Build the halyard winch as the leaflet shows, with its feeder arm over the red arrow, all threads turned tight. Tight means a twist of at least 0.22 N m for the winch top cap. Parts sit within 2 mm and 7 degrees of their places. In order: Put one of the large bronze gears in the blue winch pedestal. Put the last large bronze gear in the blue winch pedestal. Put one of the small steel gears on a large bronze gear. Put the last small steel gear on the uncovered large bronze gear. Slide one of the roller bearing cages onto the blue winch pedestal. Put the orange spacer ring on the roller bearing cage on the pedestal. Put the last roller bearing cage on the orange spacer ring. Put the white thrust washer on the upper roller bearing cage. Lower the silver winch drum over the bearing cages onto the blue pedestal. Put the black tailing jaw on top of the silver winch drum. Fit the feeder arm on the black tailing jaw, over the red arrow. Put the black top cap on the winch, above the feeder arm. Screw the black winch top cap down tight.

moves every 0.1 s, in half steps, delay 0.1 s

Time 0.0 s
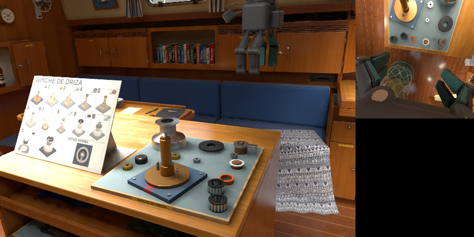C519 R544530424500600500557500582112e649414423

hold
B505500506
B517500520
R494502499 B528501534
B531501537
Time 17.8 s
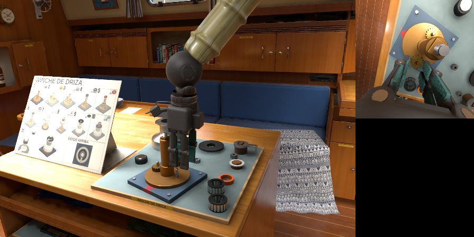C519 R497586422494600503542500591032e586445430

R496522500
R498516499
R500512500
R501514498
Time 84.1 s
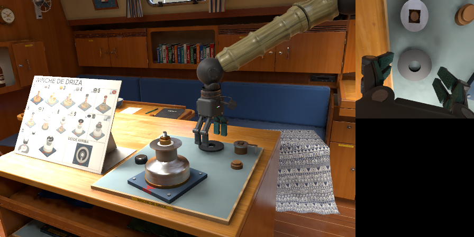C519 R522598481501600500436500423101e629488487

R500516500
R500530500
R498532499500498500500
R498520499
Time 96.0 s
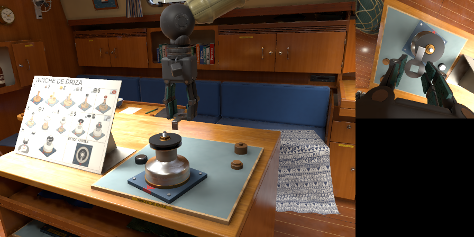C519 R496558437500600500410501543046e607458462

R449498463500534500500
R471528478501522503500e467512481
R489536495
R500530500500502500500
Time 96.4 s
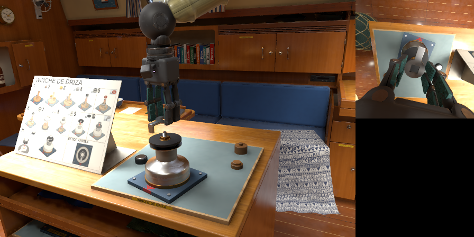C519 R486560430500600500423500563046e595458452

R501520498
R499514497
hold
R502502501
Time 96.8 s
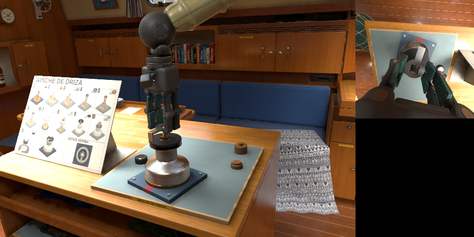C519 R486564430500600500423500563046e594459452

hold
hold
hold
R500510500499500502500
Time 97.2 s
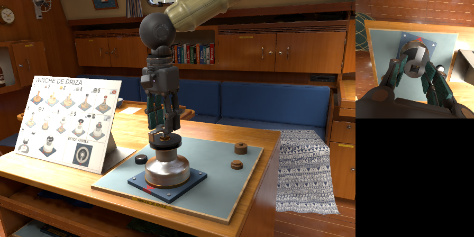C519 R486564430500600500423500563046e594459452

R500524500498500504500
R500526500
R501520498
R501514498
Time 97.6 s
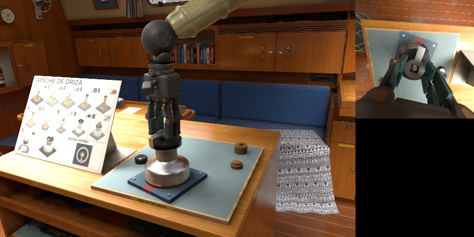C519 R486569430499600499423500563046e593461453

R501512498
hold
hold
hold
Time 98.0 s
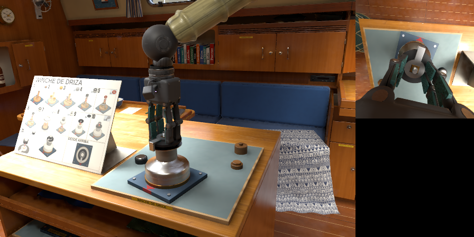C519 R486570430499600499423500563046e593462453

R500500500499502502510
R500500500500502500508
R500500500500500500500
hold
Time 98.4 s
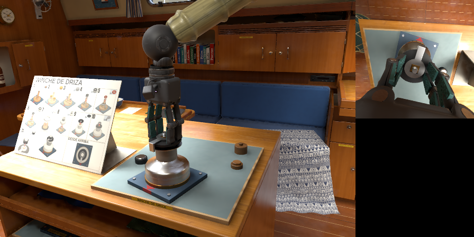C519 R486570430499600499423500564054e593462453

hold
hold
R500482500e505496503
R499466502e510490503
R493454510502498501500e509488500
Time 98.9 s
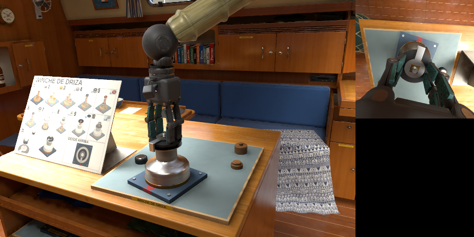C519 R486569430499600499423500564054e593461454

R483456520500494500500
R464478544500488500500
R450504567501484498500
R443522576501482498500
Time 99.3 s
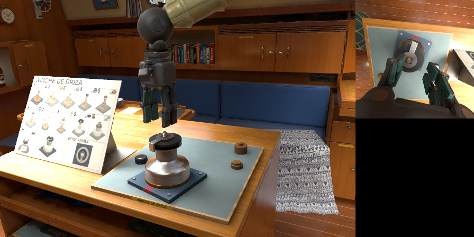C519 R480561437498600499419499558054e592464454

R441532575500480500500e460568504
R446546571502478501500e458576503
R452562563503478499500e457578496
R462576548502480501500
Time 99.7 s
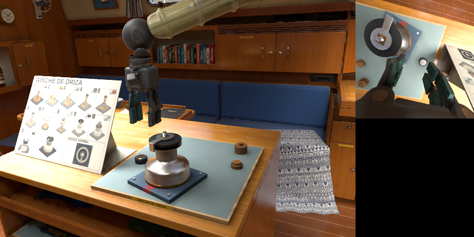C519 R469567452500600499412500547054e585476455

R472584533502482501500
R486578518502488501500
R495566506502492501500
R497548501
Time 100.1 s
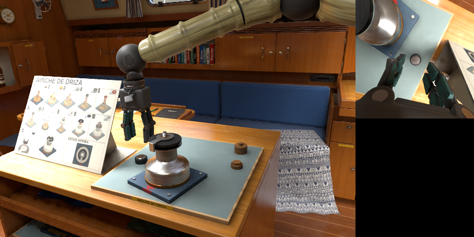C519 R463586460501600499406501535054e577492453

R499534497502498501500
R501520498
R500512500
R500506500
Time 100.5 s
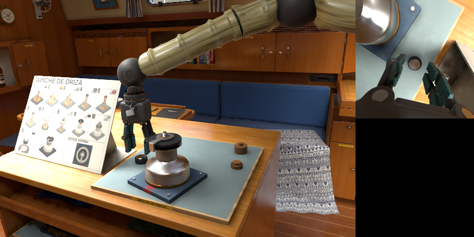C519 R463593460500600500406500533054e576495453

hold
hold
hold
hold
R501514498e503510504
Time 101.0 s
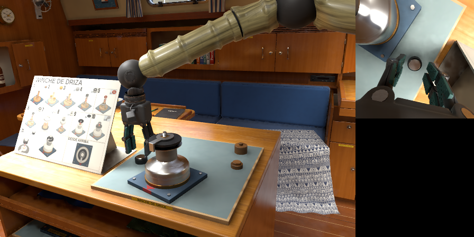C519 R463594460500600500406500533054e575495453

R501526498e497522505
R501530498
R500524500
R501518498
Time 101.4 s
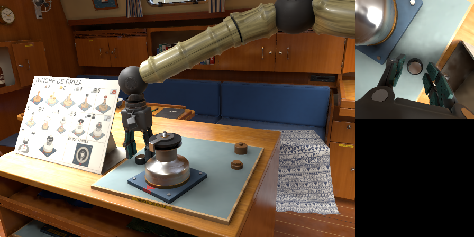C519 R463599460501600500406501533054e575498453

R501512498
R500508500
hold
hold
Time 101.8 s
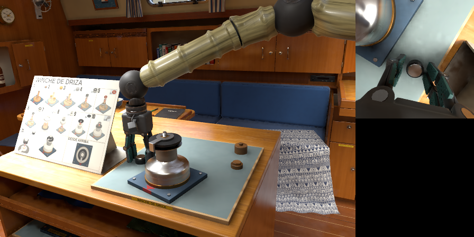C519 R463602460500600500406500533054e575500453

R501498498500500500473
hold
hold
hold
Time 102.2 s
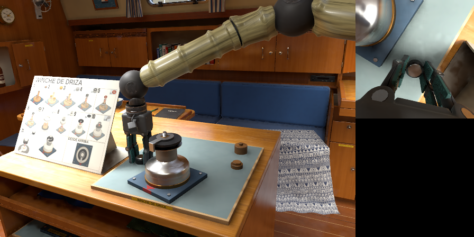C519 R463601460500600500406500533037e575500453

hold
hold
R500482500
R498460499
R498436499
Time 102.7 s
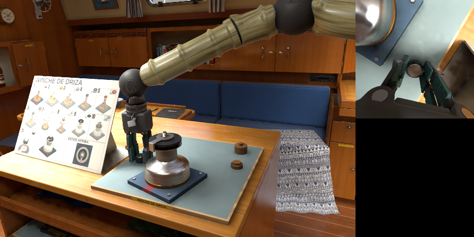C519 R463599460500600500406500533037e575499453

R501420498500494500500
R506410492500466500500e522456509
R513410484500440500500e528458515
R520424474500426500500e528462516
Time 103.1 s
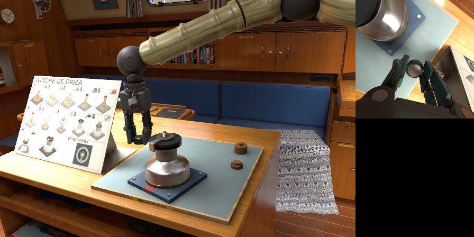C519 R464582459500600500401500516037e578490454

R525438465498422499500e529466517
R527452460498422499500e529472517
R531460457500422500500e530478520
R534468455500422500500
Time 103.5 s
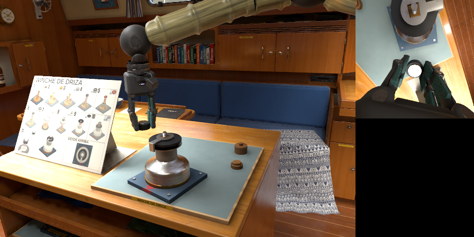C519 R470568450500600500413500451037e587481459

R537474454498424499500
R537476449499422497500
R538478448500422500500e527490518
R540478449500430500500e528494521
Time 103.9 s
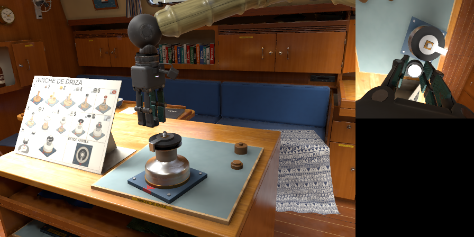C519 R477563441500600500449500414037e591478462

R539482450498440499500e523494516
R529492461498456499500e515496510
R519504472498472499500e508502506
R510510485501484498500e503504504
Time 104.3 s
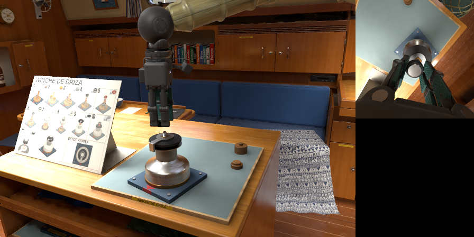C519 R485560431500600500487500401037e597476465

R505510496501492498500
R503506499
R501502498
hold
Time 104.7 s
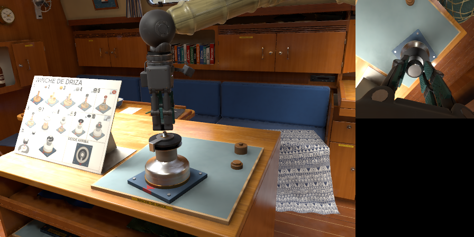C519 R486562430501600500492500400037e597477466

hold
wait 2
R500510500
R502522501
R501524498
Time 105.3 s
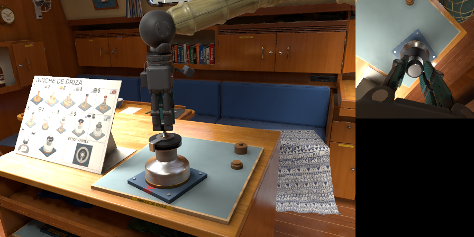C519 R486564430501600500492500400037e596478466

R501516498499504502500
R500508500500526500500
R500502500500554500500e498490495
R501502498500580500500
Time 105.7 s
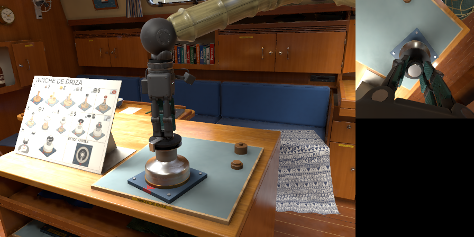C519 R486567430500600500484500401037e596478466

R501502498500596500500e497474485
R501502498500602500500
R500502500500604500500e497470480
R500502500500606500500
